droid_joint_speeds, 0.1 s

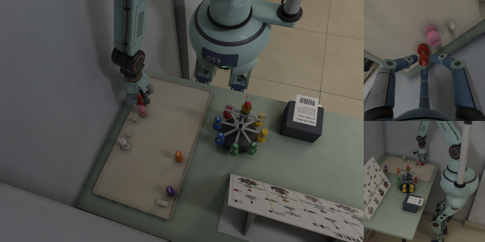R joints 31 37 120 -20 20 60, 331 -251 853, -9 -14 -99, 32 -94 10, 33, tips 0 -24 146, 21 12 146, -21 12 146. Torso joints 313. Base. Camera 770 129 1677, -41 -20 -89, -32 95 -7

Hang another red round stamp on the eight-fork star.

[0.00, 0.05, -0.02, -0.03, -0.03, 0.04, 0.77, 0.000, 0.000, 0.000, 0.000, 0.000, 0.000, 0.000, 0.000, 0.000, 0.000, 0.000, 0.000, 0.00]
